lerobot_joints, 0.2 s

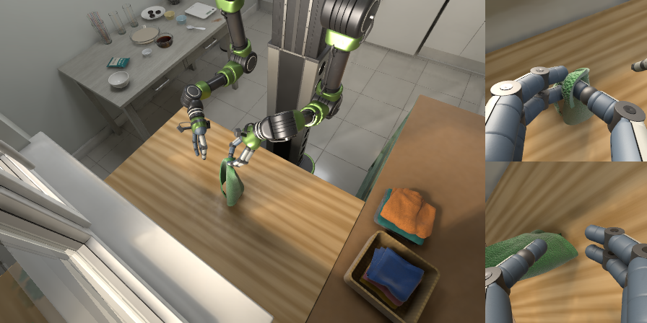R joints 3 -18 121 64 -62 98, 476 -105 983, 50 34 -80, -33 -78 -54, 39, tips 0 -29 146, 12 28 147, -12 28 147. L joints -6 -10 133 50 -93 63, 484 65 1081, 71 -30 -64, -47 -87 -11, 0, tips 0 8 143, 12 -7 145, -12 -6 145. Torso joints 708. Base. Camera 820 407 1833, -40 -35 -85, -57 82 -7
{"right_j1.pos": 3.3, "right_j2.pos": -18.3, "right_j3.pos": 121.5, "right_j4.pos": 64.3, "right_j5.pos": -61.6, "right_j6.pos": 97.7, "right_grip.pos": 31, "right_thumb_x.pos": 0.0, "right_thumb_y.pos": -28.9, "right_thumb_z.pos": 145.8, "right_index_x.pos": 11.5, "right_index_y.pos": 27.7, "right_index_z.pos": 146.7, "right_middle_x.pos": -11.5, "right_middle_y.pos": 27.7, "right_middle_z.pos": 146.9, "left_j1.pos": -5.5, "left_j2.pos": -9.7, "left_j3.pos": 133.5, "left_j4.pos": 50.1, "left_j5.pos": -92.9, "left_j6.pos": 62.8, "left_grip.pos": 0, "left_thumb_x.pos": 0.0, "left_thumb_y.pos": 8.3, "left_thumb_z.pos": 142.9, "left_index_x.pos": 11.5, "left_index_y.pos": -6.7, "left_index_z.pos": 145.1, "left_middle_x.pos": -11.5, "left_middle_y.pos": -6.1, "left_middle_z.pos": 145.0, "t1.pos": 707.7, "forward.pos": 0.0, "left.pos": 0.0, "turn_left.pos": 0.0}

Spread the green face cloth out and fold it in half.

{"right_j1.pos": 5.3, "right_j2.pos": -20.3, "right_j3.pos": 122.8, "right_j4.pos": 66.3, "right_j5.pos": -65.3, "right_j6.pos": 87.4, "right_grip.pos": 32, "right_thumb_x.pos": 0.0, "right_thumb_y.pos": -29.6, "right_thumb_z.pos": 145.8, "right_index_x.pos": 11.5, "right_index_y.pos": 28.4, "right_index_z.pos": 146.7, "right_middle_x.pos": -11.5, "right_middle_y.pos": 28.0, "right_middle_z.pos": 146.9, "left_j1.pos": -6.0, "left_j2.pos": -9.0, "left_j3.pos": 134.0, "left_j4.pos": 49.9, "left_j5.pos": -93.4, "left_j6.pos": 64.0, "left_grip.pos": 0, "left_thumb_x.pos": 0.0, "left_thumb_y.pos": -7.7, "left_thumb_z.pos": 134.8, "left_index_x.pos": 11.5, "left_index_y.pos": 7.1, "left_index_z.pos": 138.9, "left_middle_x.pos": -11.5, "left_middle_y.pos": 5.9, "left_middle_z.pos": 139.1, "t1.pos": 707.7, "forward.pos": 0.0, "left.pos": 0.0, "turn_left.pos": 0.0}
